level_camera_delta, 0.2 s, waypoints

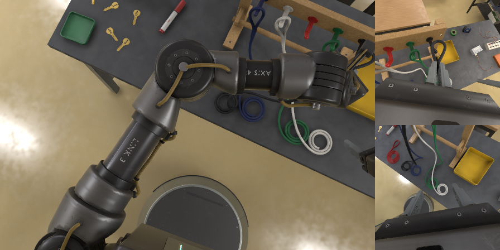R 428 918 82, -18 86 48, 94 0 35, 70. L 375 850 237, 53 76 37, 57 0 -82, 6. Camera 2081, -1 99 13, 100 1 0

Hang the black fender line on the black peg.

R500500500 L500500500500500500494
